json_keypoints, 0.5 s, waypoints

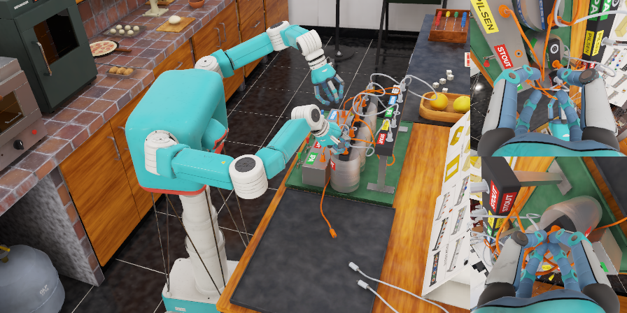R 578 -34 200, 51 40 -77, -86 23 -45, 6, tips 0 -13 124, 10 0 122, 0 7 121, -10 0 123. L 536 130 282, 41 -21 -89, 83 48 27, 35, tips 0 25 123, 24 0 123, 0 -24 123, -25 0 123. Base. Camera 621 -1337 1138, -25 77 -59, 97 23 -11
{"right": {"points": [516.7, -81.2, 291.9, 588.9, -36.8, 205.9, 566.1, -30.7, 193.9], "thumb": [0.0, -12.6, 123.8], "index": [9.7, 0.0, 121.7], "middle": [0.0, 7.2, 121.3], "ring": [-9.6, 0.0, 123.1]}, "left": {"points": [486.6, 156.0, 388.2, 559.1, 143.6, 289.4, 513.0, 117.0, 274.4], "thumb": [0.0, 24.6, 123.1], "index": [24.1, 0.0, 122.8], "middle": [0.0, -24.2, 122.9], "ring": [-25.3, 0.0, 123.5]}, "base": [0.0, 0.0, 0.000]}

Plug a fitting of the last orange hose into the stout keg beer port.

{"right": {"points": [518.1, -78.5, 298.7, 585.4, -33.3, 209.7, 568.0, -28.8, 201.0], "thumb": [0.0, -2.3, 118.5], "index": [-1.2, 0.0, 115.7], "middle": [0.0, -1.2, 116.7], "ring": [3.7, 0.0, 115.8]}, "left": {"points": [487.3, 156.5, 387.7, 559.9, 144.1, 288.9, 513.5, 117.4, 273.9], "thumb": [0.0, 24.4, 123.1], "index": [24.4, 0.0, 122.9], "middle": [0.0, -24.4, 123.1]}, "base": [0.1, 0.0, 0.001]}
